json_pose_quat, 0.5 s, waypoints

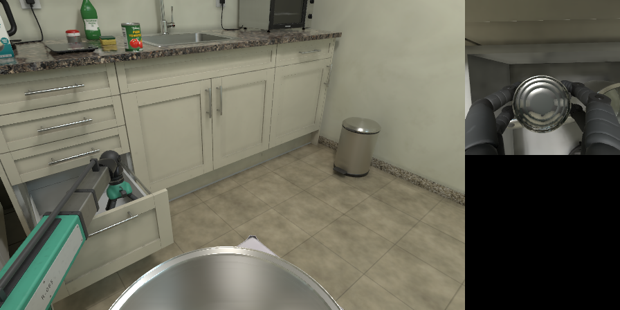R 457 517 322, 0 -23 -97, -100 0 0, 56, tips 18 -37 146, 18 35 146, -18 38 146, -18 -40 146. Camera 227 -479 1119, 54 69 -48, 79 -62 1
{"arm": {"position": [0.457, 0.517, 0.322], "rotation": [0.084, 0.703, -0.701, 0.083], "gripper": 0.056, "thumb": [0.018, -0.037, 0.146], "index": [0.018, 0.035, 0.146], "middle": [-0.018, 0.038, 0.146], "ring": [-0.018, -0.040, 0.146]}}

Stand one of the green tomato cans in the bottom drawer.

{"arm": {"position": [0.457, 0.517, 0.272], "rotation": [0.087, 0.703, -0.701, 0.087], "gripper": 0.041, "thumb": [0.017, -0.003, 0.135], "index": [0.021, -0.015, 0.123], "middle": [-0.015, -0.013, 0.124], "ring": [-0.014, 0.011, 0.125]}}
